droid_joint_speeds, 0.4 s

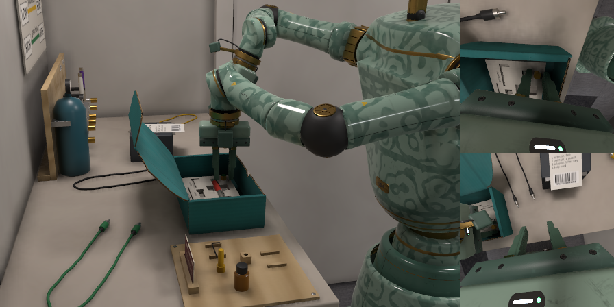R joints 120 54 -97 129 105 -98 106, 512 -207 145, 43 1 -91, 0 -100 -1, 40. L joints 91 0 -77 74 114 -122 12, 544 -43 40, 0 0 -100, -99 17 0, 22. Torso joints 193. Base. Camera 786 1007 483, -22 -91 -34, -97 23 2

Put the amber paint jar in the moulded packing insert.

[0.00, 0.00, 0.00, 0.00, 0.00, 0.00, 0.00, 0.64, 0.04, 0.00, 0.00, 0.00, 0.05, -0.02, 0.02, 0.76, 0.000, 0.000, 0.000, 0.000]
